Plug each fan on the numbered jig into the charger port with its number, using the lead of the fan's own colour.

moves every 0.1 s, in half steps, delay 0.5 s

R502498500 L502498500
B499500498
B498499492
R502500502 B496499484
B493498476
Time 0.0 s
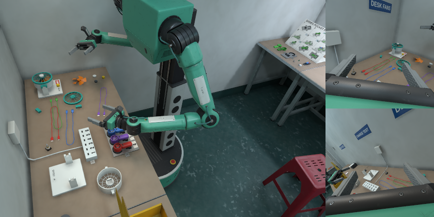C543 R381689566464506407412530536110e492695631 L428708463409506541542511590110e569697458

B491498468
B488497460
B486496453
B484496447
B483496440
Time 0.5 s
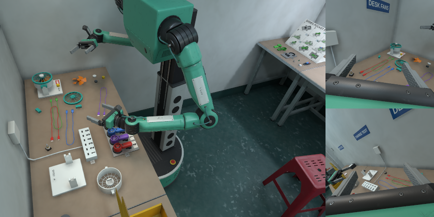C543 R383689572461506408413531539110e496695633 L425708468411506545545511589110e566697457

B481496434
B480495429
B478495424
B478495421
B476495418
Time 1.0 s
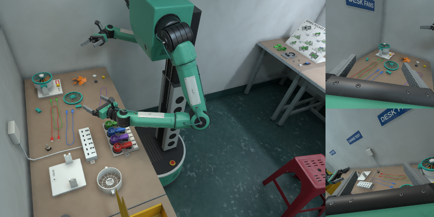C543 R394689599445506417421531554110e516695638 L417708489420506560560511579110e554697453

B476494415
B475494414
B475495413
B474495412
B476494415
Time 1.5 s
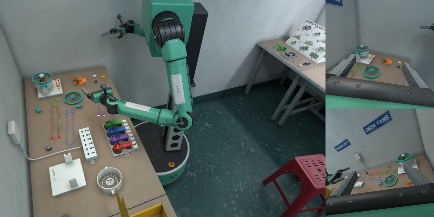C543 R420689635424506435439531573110e548695640 L412708523440506579580511560110e534697451

B476494416
L500500500 B476495418
B477495422
B479495425
B480495430
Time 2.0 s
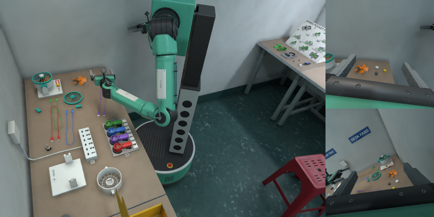C543 R460689666408506461465530588110e584695631 L418708562467506594594511532110e512697456

B481496435
B483496441
B485496447
B487497455
B489497461
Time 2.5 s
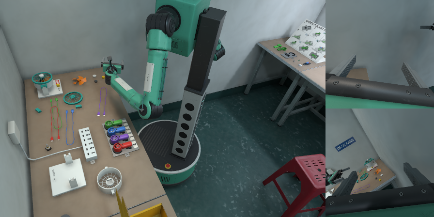C543 R503689682401506488491530595110e612695614 L434708594494506600599511505110e494697466

B491498469
B493498477
B496499486
B499499494
hold
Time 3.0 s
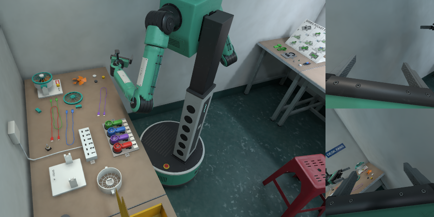C543 R532689686400506507508530595110e627695599 L448708611513506599598511487110e484697475

hold
hold
hold
hold
L500498498
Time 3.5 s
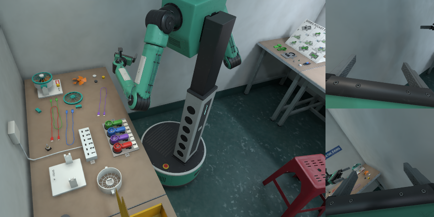C543 R540689686401506511513530594110e630695595 L452708616517506598598511482110e482697477

L495498497501498496500
L485498495502494490500e497496495
L475498492501490486500e493494492
L466498488502488482500e492492490
L456498484501484476500e492492490
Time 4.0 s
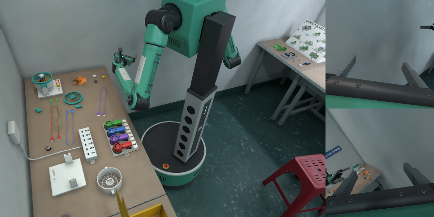C543 R540689686401506511513530594110e630695595 L452708615517506598598511482110e482697477

L445500482502480472500e490490488
L436502476503478468500e489488485
L427506469504474464500e487486483
L416510463503470458500e486484480
L407516457502466453500e484484480
